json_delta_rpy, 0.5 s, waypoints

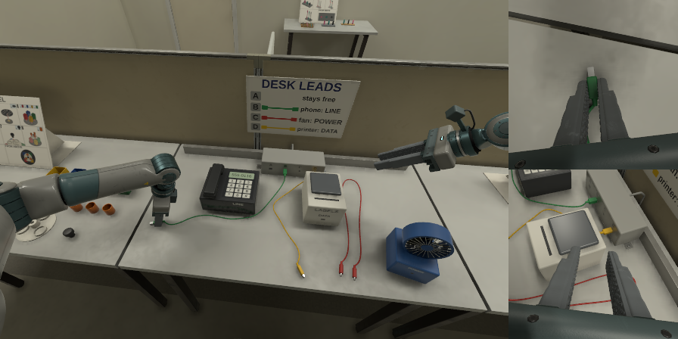R 651 -312 257, 33 62 -71, 88 -47 0, 35. L 516 394 17, -12 33 -94, 94 35 0, 12. Base. Camera 133 9 719, 69 8 -72, 11 -99 0

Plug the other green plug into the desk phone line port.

{"right": {"position": {"x": 0.0, "y": -0.2, "z": 0.0}}, "left": {"position": {"x": 1.2, "y": -3.2, "z": 27.4}, "rotation": {"roll": -0.7, "pitch": 0.0, "yaw": -5.2}, "grip": 0.00}}
